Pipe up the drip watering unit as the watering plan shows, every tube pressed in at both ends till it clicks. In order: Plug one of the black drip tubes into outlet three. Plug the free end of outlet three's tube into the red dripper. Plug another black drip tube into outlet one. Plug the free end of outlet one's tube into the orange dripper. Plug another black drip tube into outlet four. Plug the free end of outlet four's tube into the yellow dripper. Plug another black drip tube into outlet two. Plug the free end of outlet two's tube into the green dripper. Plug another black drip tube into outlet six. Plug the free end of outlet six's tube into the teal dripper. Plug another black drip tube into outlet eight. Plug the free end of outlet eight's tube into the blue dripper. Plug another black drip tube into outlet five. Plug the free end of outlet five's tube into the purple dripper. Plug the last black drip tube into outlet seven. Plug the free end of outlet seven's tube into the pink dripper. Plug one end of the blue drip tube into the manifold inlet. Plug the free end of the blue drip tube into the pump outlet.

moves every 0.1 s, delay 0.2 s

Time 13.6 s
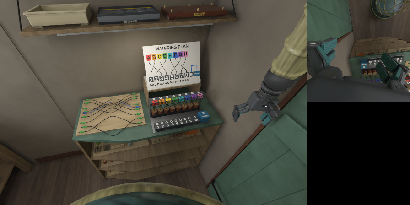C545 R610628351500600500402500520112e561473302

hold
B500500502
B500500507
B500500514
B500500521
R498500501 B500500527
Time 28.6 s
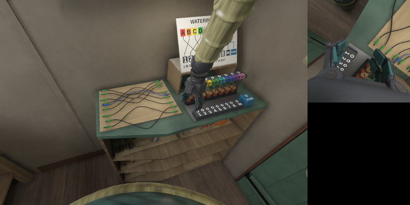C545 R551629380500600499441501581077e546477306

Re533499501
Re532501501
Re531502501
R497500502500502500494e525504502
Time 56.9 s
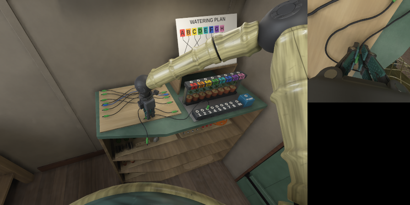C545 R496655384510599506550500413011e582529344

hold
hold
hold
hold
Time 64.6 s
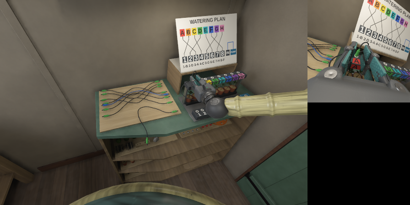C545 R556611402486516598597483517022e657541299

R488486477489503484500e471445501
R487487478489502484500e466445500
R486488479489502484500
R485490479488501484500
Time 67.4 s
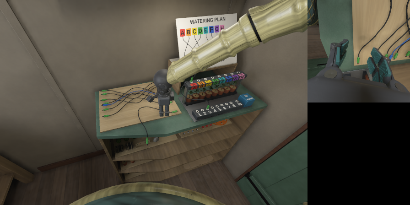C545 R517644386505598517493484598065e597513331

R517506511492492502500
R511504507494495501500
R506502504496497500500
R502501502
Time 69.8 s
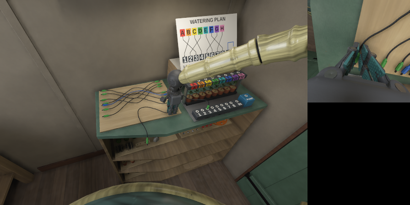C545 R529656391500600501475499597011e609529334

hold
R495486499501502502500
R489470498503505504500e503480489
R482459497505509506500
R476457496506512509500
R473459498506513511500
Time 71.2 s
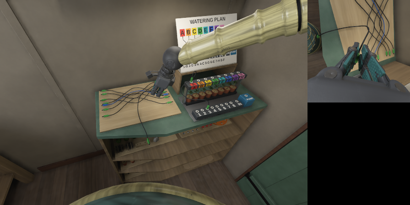C545 R502614389470591529525478594011e607501317

R474464498504511514500e483470480
R473464498504511514500e479468478
R474464497503511514500e475467476
R476466497503510514500
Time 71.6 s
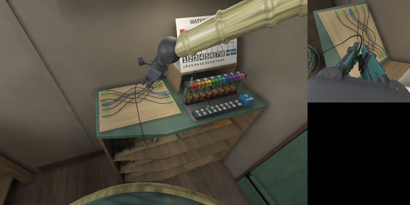C545 R490598389459582541546480587011e599488308

R477469498503509514500
R482477496501507511500e485484486
R489483496501505508500e535521513
R498485502502505508500e540527516
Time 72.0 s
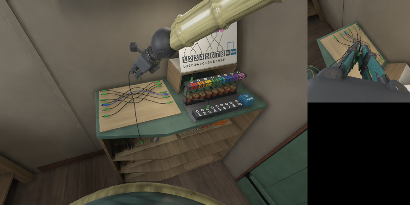C545 R480584388450571550561488578011e588475299

R499486503501505508500
R495487496501505507500
R505493490502506508500
R525501490502507510500
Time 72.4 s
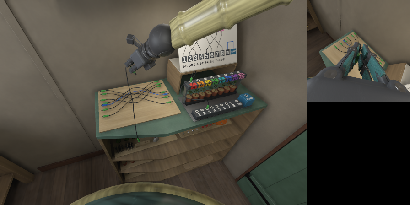C545 R477578387446564555568494573011e599484303

R543513491
R547523490501501503500
R542527488
R541527489501501500500
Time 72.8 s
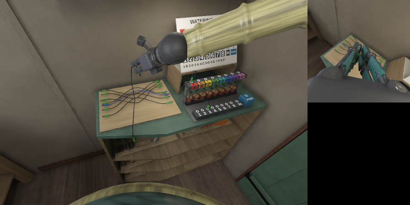C545 R489580382444557560573500568011e624500303

R545528491502501501500
R547530493503502503500
R545530494505503504500
R544530495507505504500
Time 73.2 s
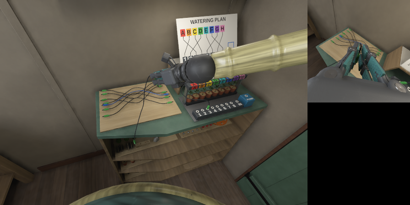C545 R509592378444554563574499567011e646518297

R544530496509506505500e544562475
R544531497510506507500e538553471
R543531497510506507500e533549469
R543531497511506507500e529547467
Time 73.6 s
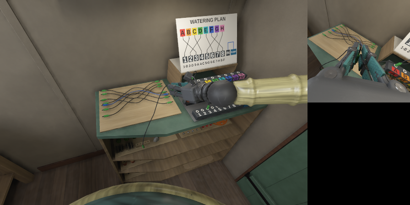C545 R529605376445543572579498561011e666544286

R543531497511506507500e526543465
R542530497510505507500e520542466
R540529499510505506500e515535471
R536529502510505506500e510527480
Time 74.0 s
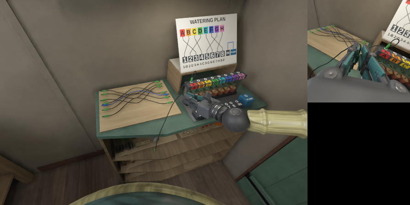C545 R550621374449523583585498553011e677564272

R529527507509505506500e505527490
R521525513508505505500e502530499
R513521519507504504500e497526511
R506516521505503503500
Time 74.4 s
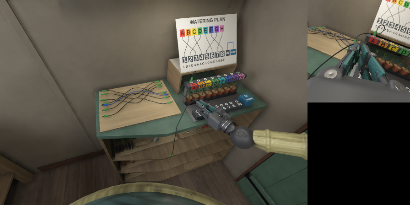C545 R562631376453509588588499547011e680576266

R501511516503502502500
R499506509502501501500
R500502504
hold
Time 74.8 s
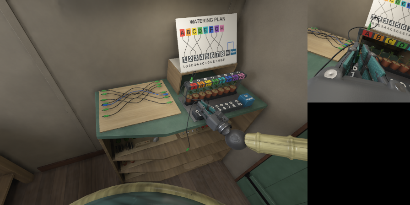C545 R565638384456501590590500544011e678582272

hold
hold
hold
hold
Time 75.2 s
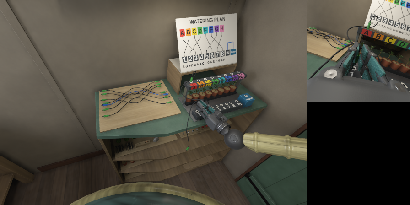C545 R565638384456500590590500544011e678582272

hold
R500505501
R500510502
R500510502
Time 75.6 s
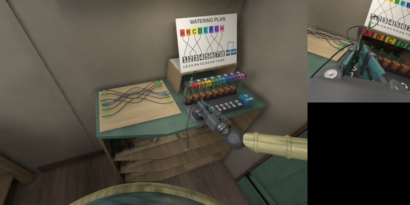C545 R565639385456500590590500544011e678582273

R500507501
R500505500500501500500
R499505499
R499506500
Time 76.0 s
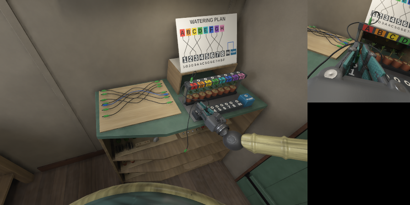C545 R565643385457500590590500543011e677584274

R499508501
R499508500
R499509500
R499510501
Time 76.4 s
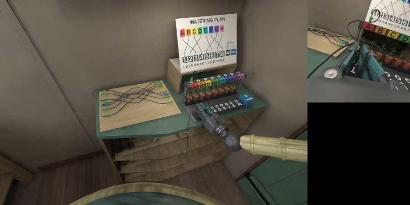C545 R565644385457499590590500543011e677585275

R499509501
hold
hold
R499503500
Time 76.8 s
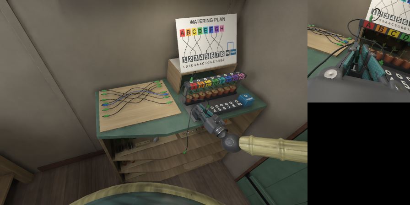C545 R565645385457499590590500543011e676586276

R498499500
R498498500
hold
hold
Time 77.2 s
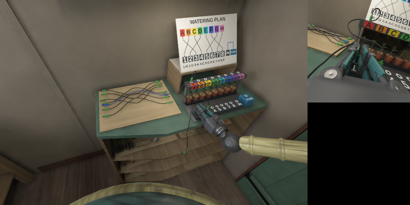C545 R565645385457500590590500543011e676585275

R498499499500499501511
hold
R499500500500500500500
hold
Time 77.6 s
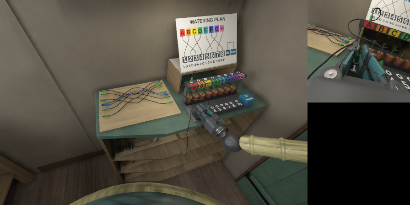C545 R565645385456500590590500544022e677585275

hold
hold
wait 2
R506500486
R513500471
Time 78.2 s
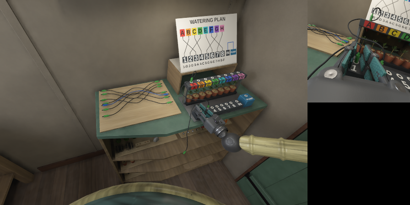C545 R565645385457500590590500543022e677585275

R516501458
R513504452500501500500
R507509450500502500500
R501514451501503500504
